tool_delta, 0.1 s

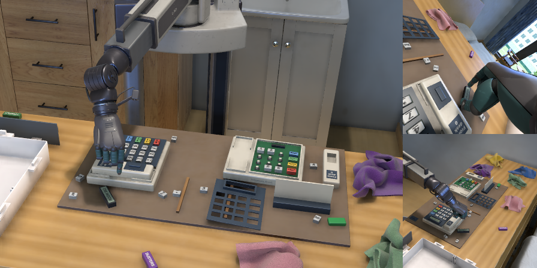R -194 924 1271, 1 100 2, 26 2 -97, 15, tips 15 24 122, 15 72 123, 6 36 87, -8 31 78, -19 32 70. Base. Camera 1025, 2 54 84, 100 -3 0

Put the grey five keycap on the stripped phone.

R447465503499499530501t500500500i500501500m501500500r500500500l500500500 B500500500
